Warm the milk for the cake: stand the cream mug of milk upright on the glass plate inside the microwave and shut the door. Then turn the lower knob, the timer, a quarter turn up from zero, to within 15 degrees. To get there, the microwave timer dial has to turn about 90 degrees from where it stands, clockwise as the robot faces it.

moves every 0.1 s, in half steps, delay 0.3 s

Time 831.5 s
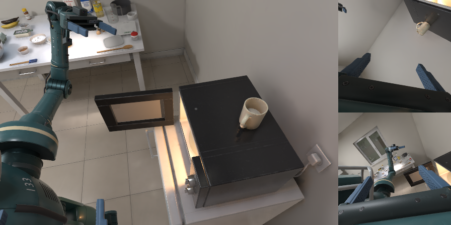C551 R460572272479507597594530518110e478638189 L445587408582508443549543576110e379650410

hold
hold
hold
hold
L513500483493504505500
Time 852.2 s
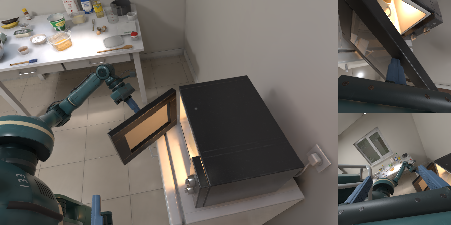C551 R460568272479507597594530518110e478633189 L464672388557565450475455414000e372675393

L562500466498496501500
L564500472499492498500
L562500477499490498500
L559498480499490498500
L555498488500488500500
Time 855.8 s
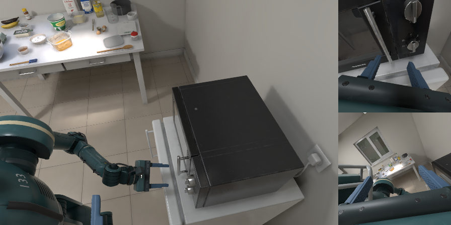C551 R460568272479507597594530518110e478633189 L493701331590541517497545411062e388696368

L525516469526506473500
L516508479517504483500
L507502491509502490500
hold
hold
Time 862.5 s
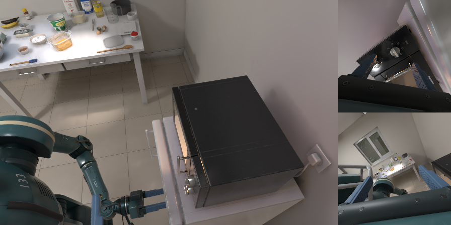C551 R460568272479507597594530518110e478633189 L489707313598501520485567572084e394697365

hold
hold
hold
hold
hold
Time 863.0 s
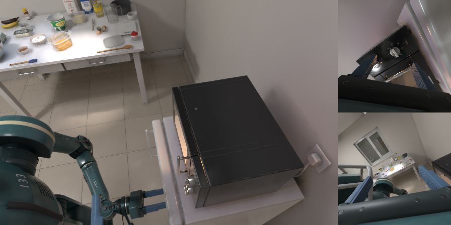C551 R460568272479507597594530518110e478633189 L489707313598501520485567572084e394697365

hold
hold
hold
hold
hold
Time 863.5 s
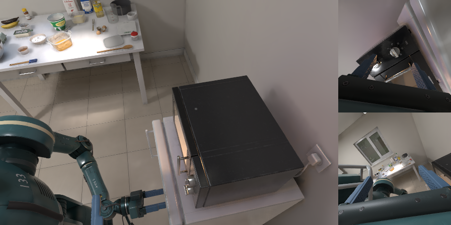C551 R460568272479507597594530518110e478633189 L489707313598501520485567572084e394697365

hold
hold
hold
hold
hold
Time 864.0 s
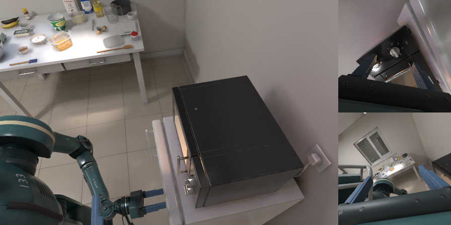C551 R460568272479507597594530518110e478633189 L489707313598501520485567572084e394697365

hold
hold
hold
hold
hold
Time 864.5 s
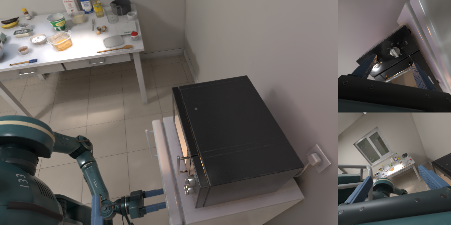C551 R460568272479507597594530518110e478633189 L489707313598501520485567572084e394697365

hold
hold
hold
hold
hold
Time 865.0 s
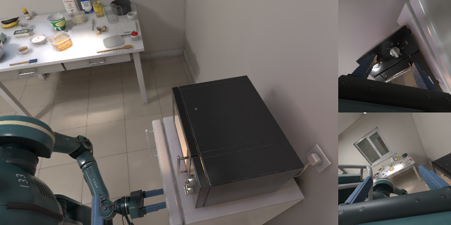C551 R460568272479507597594530518110e478633189 L489707313598501520485567572084e394697365

hold
hold
hold
hold
hold
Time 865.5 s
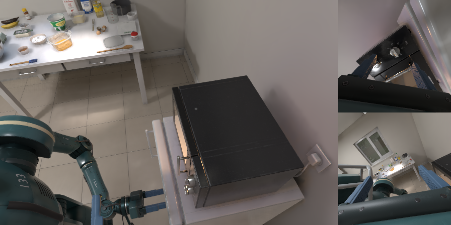C551 R460568272479507597594530518110e478633189 L489707313598501520485567572084e394697365

hold
hold
hold
hold
hold
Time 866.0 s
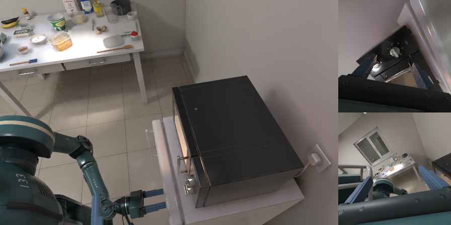C551 R460568272479507597594530518110e478633189 L489707313598501520485567572084e394697365

hold
hold
hold
hold
hold
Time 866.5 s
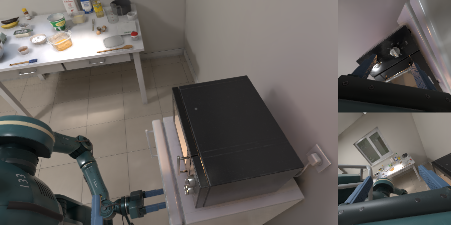C551 R460568272479507597594530518110e478633189 L489707313598501520485567572084e394697365

hold
hold
hold
hold
hold
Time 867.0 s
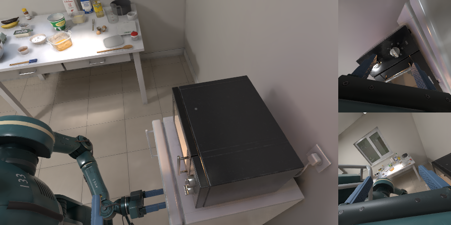C551 R460568272479507597594530518110e478633189 L489707313598501520485567572084e394697365

hold
hold
hold
hold
hold
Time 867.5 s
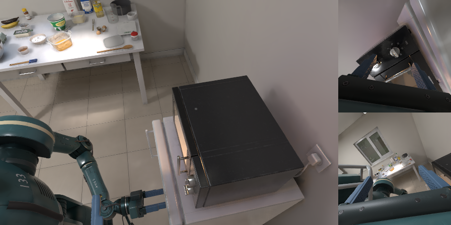C551 R460568272479507597594530518110e478633189 L489707313598501520485567572084e394697365

hold
hold
hold
hold
hold
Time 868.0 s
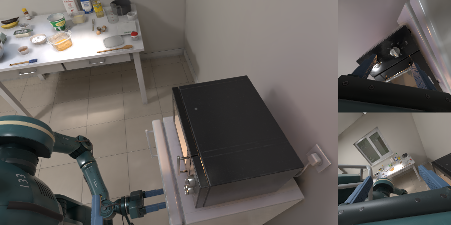C551 R460568272479507597594530518110e478633189 L489707313598501520485567572084e394697365

done
